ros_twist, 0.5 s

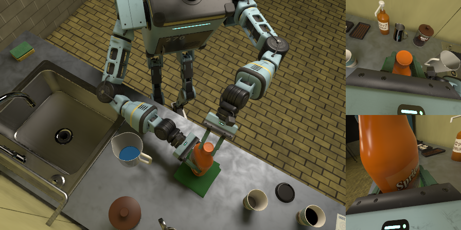R 696 -84 116, 80 59 -11, 59 -81 1, 73. L 682 -98 257, 60 -57 -56, -69 -72 0, 39. Camera 913 -360 1138, -40 18 -90, 26 96 8

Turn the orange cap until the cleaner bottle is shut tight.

right_twist: {linear: {x: 0.000, y: 0.000, z: 0.000}, angular: {x: 0.00, y: 0.00, z: 0.00}}
right_gripper: {position: 0.063}
left_twist: {linear: {x: 0.002, y: 0.000, z: 0.002}, angular: {x: 0.01, y: 0.01, z: -0.69}}
left_gripper: {position: 0.029}
